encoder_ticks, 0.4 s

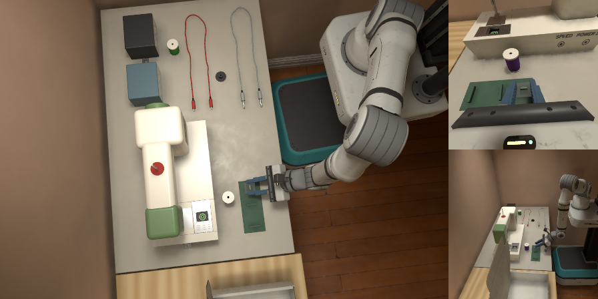R joints -56 59 120 -119 54 -2, 472 321 794, 81 -7 -58, -8 -100 1, 28. Torso joints 549. Camera 577 390 1968, -4 -17 -98, -98 19 0
1415,2721,3410,698,2664,2025,28,549

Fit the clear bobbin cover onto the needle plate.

1416,2726,3407,694,2666,2031,14,549
